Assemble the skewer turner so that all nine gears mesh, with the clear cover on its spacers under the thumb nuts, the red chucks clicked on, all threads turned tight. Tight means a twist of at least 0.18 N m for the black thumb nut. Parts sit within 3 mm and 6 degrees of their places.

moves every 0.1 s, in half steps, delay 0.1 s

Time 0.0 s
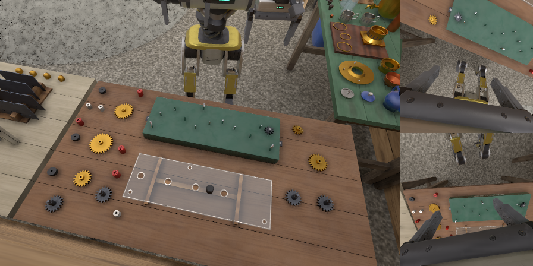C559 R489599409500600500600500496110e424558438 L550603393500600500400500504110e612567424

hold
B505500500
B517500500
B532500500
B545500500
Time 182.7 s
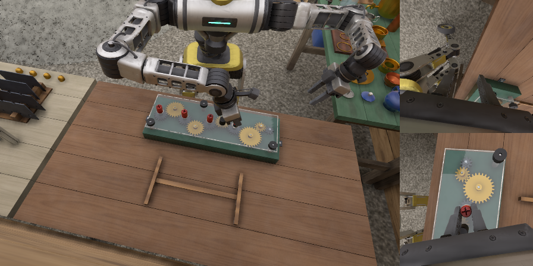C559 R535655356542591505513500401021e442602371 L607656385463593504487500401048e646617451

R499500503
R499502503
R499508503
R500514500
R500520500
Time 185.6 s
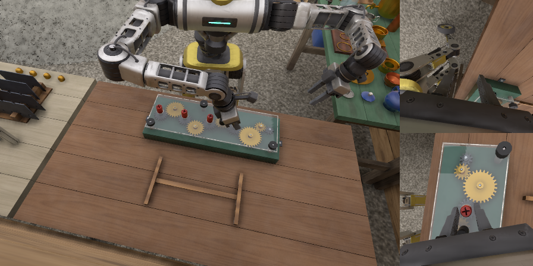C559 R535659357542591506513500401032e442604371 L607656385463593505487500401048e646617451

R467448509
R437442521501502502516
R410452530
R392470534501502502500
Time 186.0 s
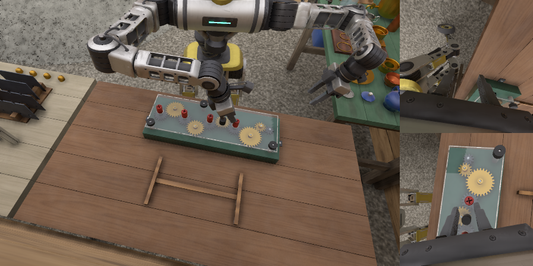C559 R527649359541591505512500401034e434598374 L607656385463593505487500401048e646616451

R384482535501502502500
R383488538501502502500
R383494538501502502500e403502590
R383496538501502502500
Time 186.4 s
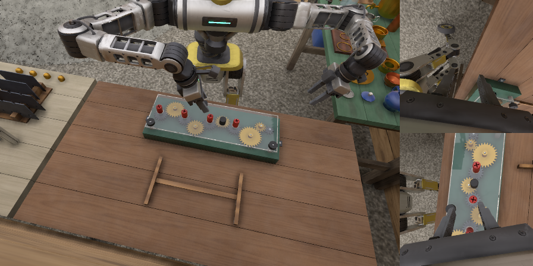C559 R503644367541591504510500401048e412598388 L607656385463593505487500401048e646616451

R383498538501502502500
R380502537502502504500
R380504537502502504500
R381506539501502502500
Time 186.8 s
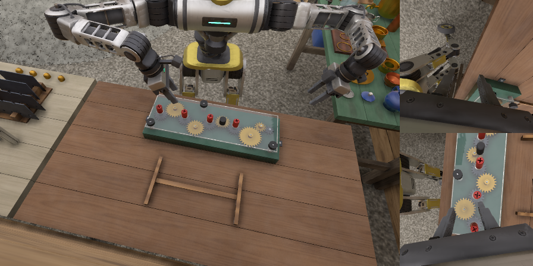C559 R476643375540592503508500400048e394601412 L607656385463593504487500401048e646617451

R381510539501502502500
R380514537502502504500
R382518536500502504500
R384522535
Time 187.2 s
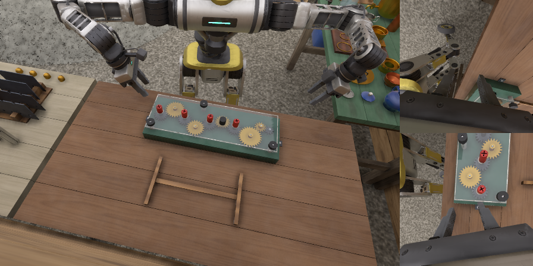C559 R450645383539592503506500400048e387606440 L607656385463593504487500401048e646617451

R392530534501502502500
R407536529e511512566 Le499500498
R438534518502502504500
R469530508
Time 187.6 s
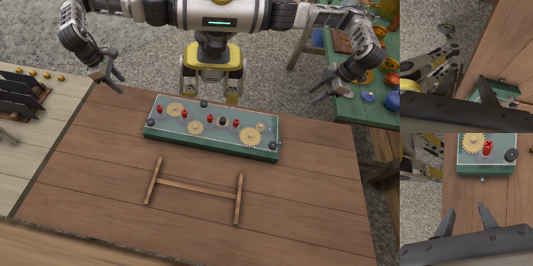C559 R427651391538592502505500400048e389608459 L607656385463593505487500401048e646617451

R488518503
R496506502
R500500500500500500500
R500500500
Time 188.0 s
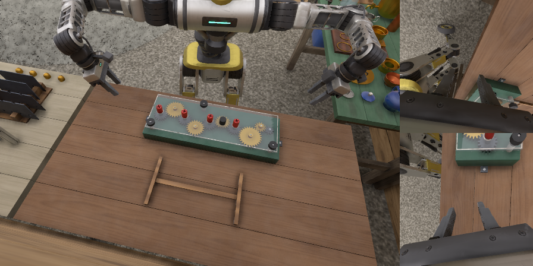C559 R423655392537593502504500400048e390609462 L607656385463593504487500401048e646617451

hold
hold
hold
hold
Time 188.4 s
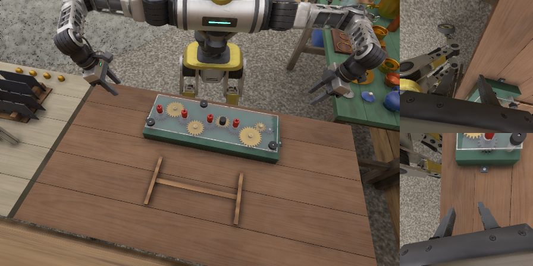C559 R423655392537593502504500400048e390609462 L607656385463593504487500401048e646617451

hold
hold
hold
hold
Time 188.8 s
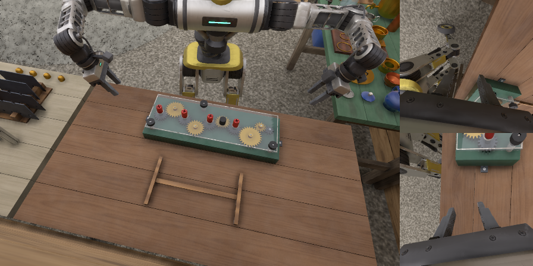C559 R423655392537593502504500400048e390609462 L607656385463593504487500401048e646617451

done
